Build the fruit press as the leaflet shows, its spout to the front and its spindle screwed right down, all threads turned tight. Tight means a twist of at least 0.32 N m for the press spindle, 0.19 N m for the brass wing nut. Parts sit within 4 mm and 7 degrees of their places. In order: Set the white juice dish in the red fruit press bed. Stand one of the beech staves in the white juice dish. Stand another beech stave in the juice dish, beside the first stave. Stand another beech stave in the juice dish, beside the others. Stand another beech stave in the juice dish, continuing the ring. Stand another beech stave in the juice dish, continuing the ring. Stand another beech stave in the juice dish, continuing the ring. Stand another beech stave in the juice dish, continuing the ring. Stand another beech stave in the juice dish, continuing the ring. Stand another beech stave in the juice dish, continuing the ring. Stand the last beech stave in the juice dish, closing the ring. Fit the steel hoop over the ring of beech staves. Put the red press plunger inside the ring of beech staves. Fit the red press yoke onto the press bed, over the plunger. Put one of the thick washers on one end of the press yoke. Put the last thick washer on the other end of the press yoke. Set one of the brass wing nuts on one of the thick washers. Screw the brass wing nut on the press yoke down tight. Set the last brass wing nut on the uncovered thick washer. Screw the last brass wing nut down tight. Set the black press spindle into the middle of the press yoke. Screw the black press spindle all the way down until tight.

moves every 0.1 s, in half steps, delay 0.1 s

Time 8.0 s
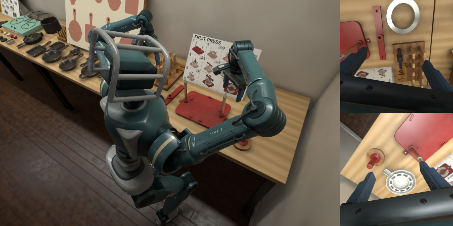C550 R559662404499600500465500594085e553606329 L462653472500600500441500580110e394626488

R585584525500516498496
R585582527500516500500
R583582527502516500496e523544543
R585584527502516498500e527558541
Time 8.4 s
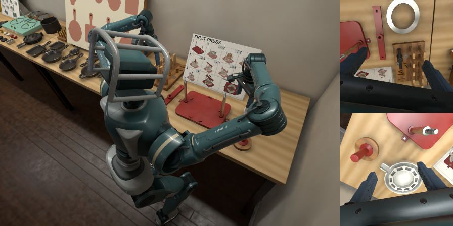C550 R576680409499600499476501597077e559615338 L462653472500600500441500580110e394627488

R585584527500516498495e529572544
R585586527500516498500e523572551
R585584527502516498497e514568557
R579576526502516498500e506566560
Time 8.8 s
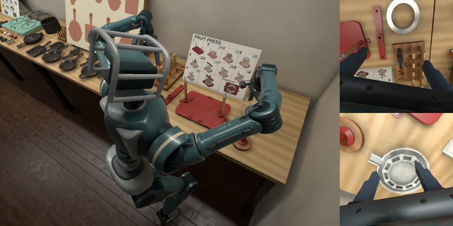C550 R594698414500600499487501599068e563630348 L462653472500600500441500581110e394626488

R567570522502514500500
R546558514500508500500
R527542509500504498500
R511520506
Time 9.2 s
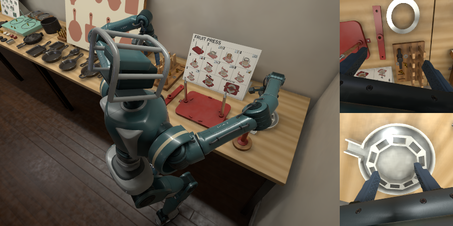C550 R606712418499600499495501600069e563642358 L462653472500600500441500580110e394626488

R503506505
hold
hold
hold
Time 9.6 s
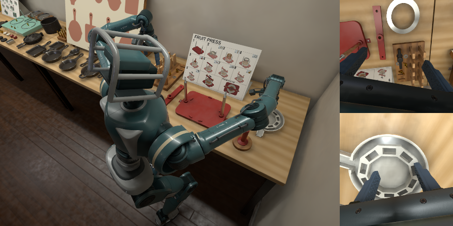C550 R606714418500600500496500600069e563643359 L462653472500600500441500580110e394626488

hold
R514500488500498500500
R529500477500494500500
R543502463500490500500
